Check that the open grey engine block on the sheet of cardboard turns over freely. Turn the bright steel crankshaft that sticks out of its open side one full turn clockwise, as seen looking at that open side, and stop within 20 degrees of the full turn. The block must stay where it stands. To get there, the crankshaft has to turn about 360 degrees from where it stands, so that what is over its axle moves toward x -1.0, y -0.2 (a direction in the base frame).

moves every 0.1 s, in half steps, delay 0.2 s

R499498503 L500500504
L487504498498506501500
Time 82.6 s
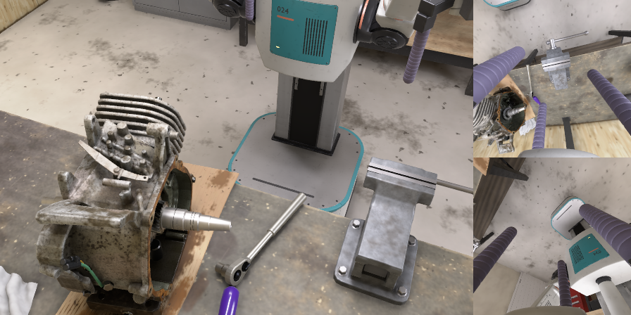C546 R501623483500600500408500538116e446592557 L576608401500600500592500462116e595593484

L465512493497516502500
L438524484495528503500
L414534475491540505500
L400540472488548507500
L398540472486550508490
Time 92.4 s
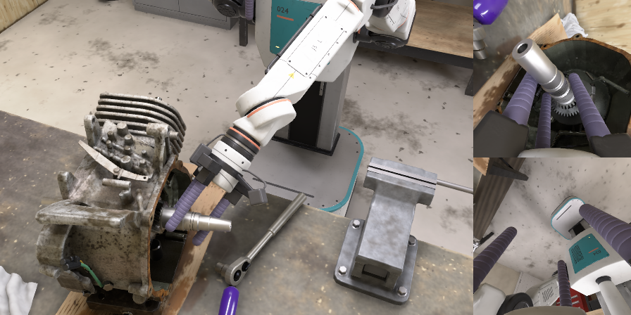C546 R501623483500600500408500538116e446592557 L472660358441550437474414456055e567609476

L502496496458498507500
L502496496456498508500
L502496496453498508500e508530471
L501494497454498510500
L502494499454500510500
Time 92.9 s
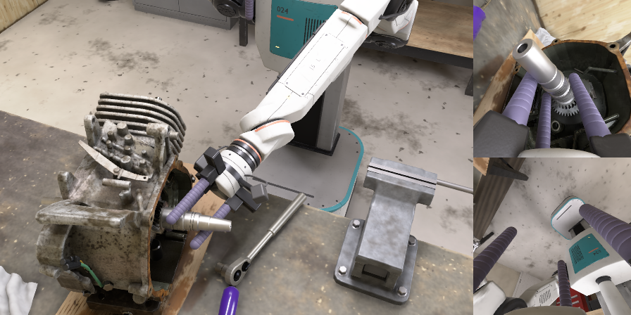C546 R501623483500600500408500538116e446592557 L472658356439521424480403489055e573609473

L500496500460500508500
L501498502468500506512
L501500502480500505500
L502502503490500504500
hold
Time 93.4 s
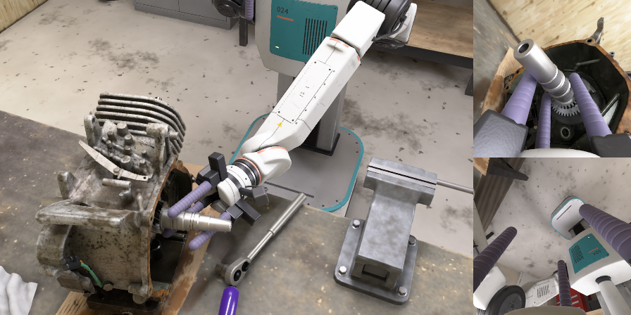C546 R501623483500600500408500538116e446592557 L472656355439489422486404525057e570616469

L500494504498500501504
L504498502511500498500
L508504502527500495500
L509504504538500493500
L506506506544500492500
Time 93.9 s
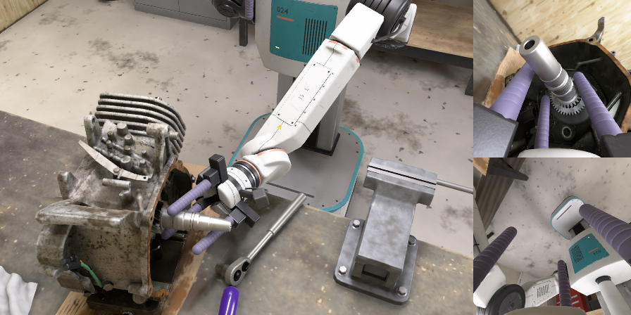C546 R501623483500600500408500538116e446592557 L472657355439488422487404525071e570617468

L503506508546500490500
L501506509544500492500
L502506511544500492500
L504506510542500493500
L504502510541500494500
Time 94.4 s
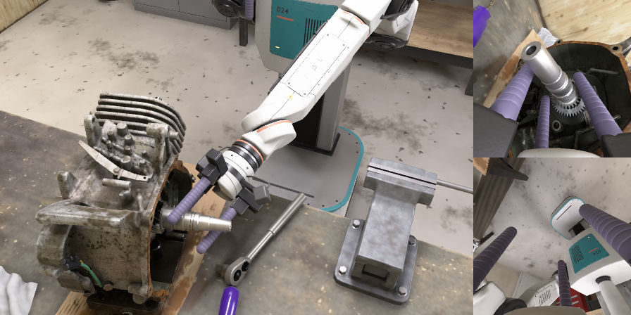C546 R501623483500600500408500538116e446592557 L473660357439526425479404483071e574609473

L504504510540500492500
L502502511540500492500
L502502511540500492500
L501502509535500492500
L501502509531502493500
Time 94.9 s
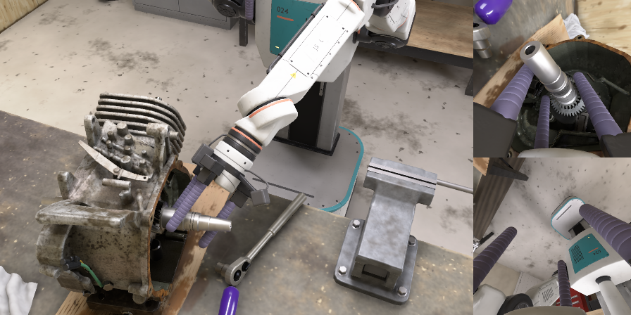C546 R501623483500600500408500538116e446592557 L473661359442556441474419448071e567609476

L501500509529502494495
L501498506526500496500
L501500506520500497475
hold
L503498505497500499500
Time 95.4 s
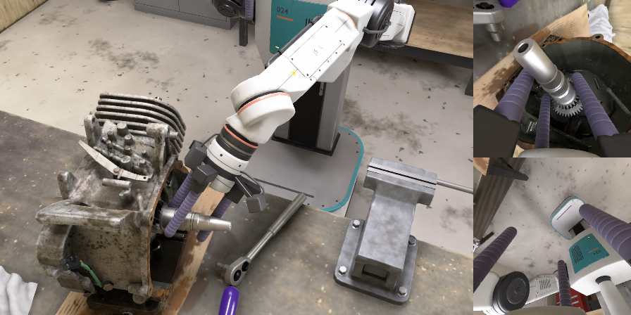C546 R501623483500600500408500538116e446592557 L473661360445572458470436429066e562622469

hold
hold
L501498502488500503500
L500498500477500505500
L501498497466500507500
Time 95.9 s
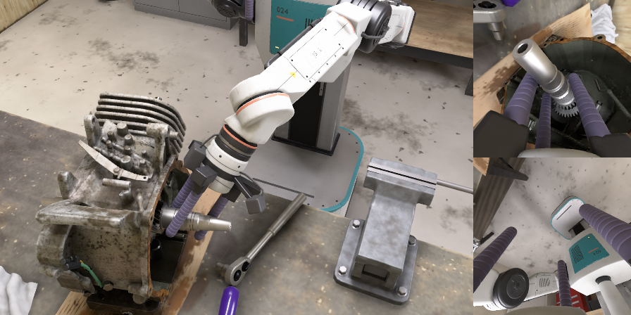C546 R501623483500600500408500538116e446592557 L473661360445573460470438428055e562624468

L501496497462500507500
R500500500 L501496497461500505500
L501496497461498505500
L501496497459500506500
L501496497458502507500
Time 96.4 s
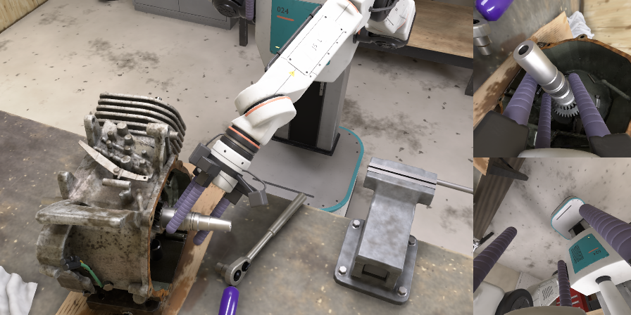C546 R502623483500600500408500538116e446592557 L472660358442558443473420446055e566611475

L501496497455502507500
L500496500455502507500
L500496500455502507500
L500494500455502507500
L500494500453502508500
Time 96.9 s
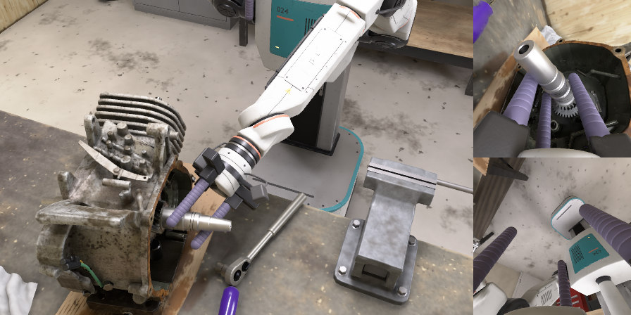C546 R501623483500600500408500538116e446592557 L472659356440528425479404480054e571608475

L500494500452502506500e490542469
L499496503457500506500
R501498502 L499498503467500504500
L500500504479500504513
hold
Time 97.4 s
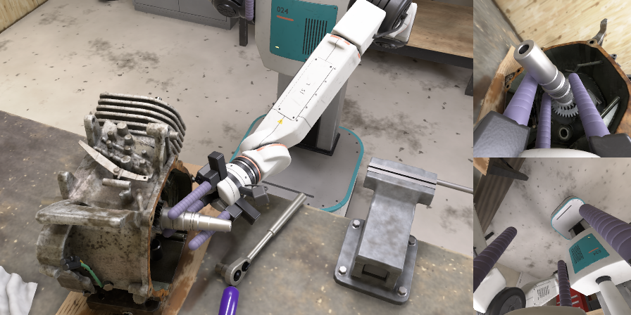C546 R501623483500600500408500538116e446592557 L472656355439489421486404524054e571615469

L500504504496500500500
hold
L502496503
hold
L504498502506500499504
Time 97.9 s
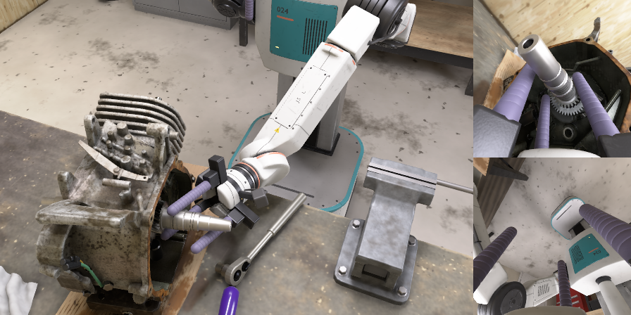C546 R501623483500600500408500538116e446592557 L472657355439484422487405530067e568618468

L507504500523500495500
L508506502536500494500e533476503
L507506507545500493500
L505506509549500491500
L501504509547500492500
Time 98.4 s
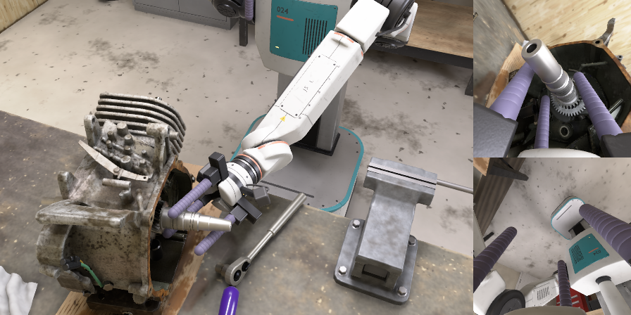C546 R501623483500600500408500538116e446592557 L473658355439501421484402511071e572614469

L501506509544500492500
L501506509542502493500
L504504510542500493500
L504504510541500491500
L500500512540502492500
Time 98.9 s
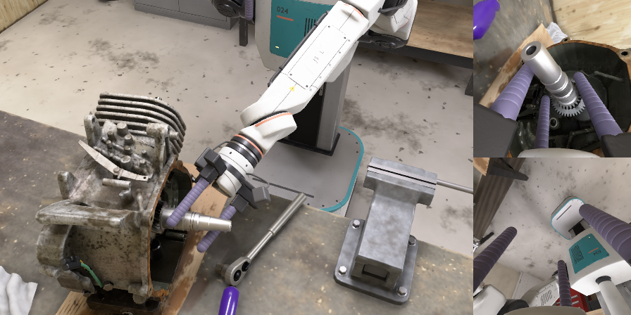C546 R501623483500600500408500538116e446592557 L473660357440537429478407470071e572608475

L502502511538500493500
L504504510535500492500
L501502509534500493500
L501500509531500493495
L501500509525502494500
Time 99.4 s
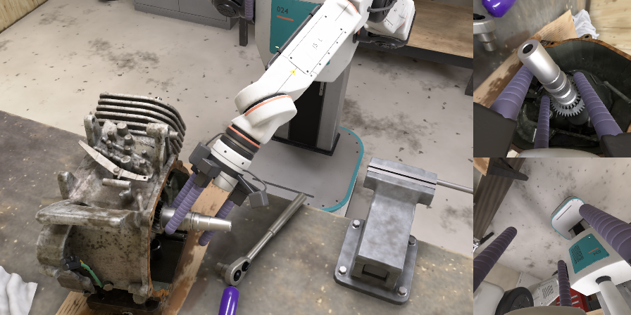C546 R501623483500600500408500538116e446592557 L473661359443564448472426439071e565612475

L503500508521502496472
L503498505513500499500
L502500503500500500500
L502500503496500500500
hold
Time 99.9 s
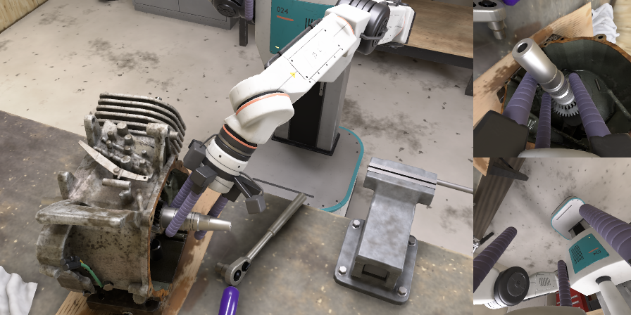C546 R501623483500600500408500538116e446592557 L473661360445574461470439427055e561625468

hold
L503500501488500503500
L502498499477500505500
L502498496468500506500
L502498496464500506500
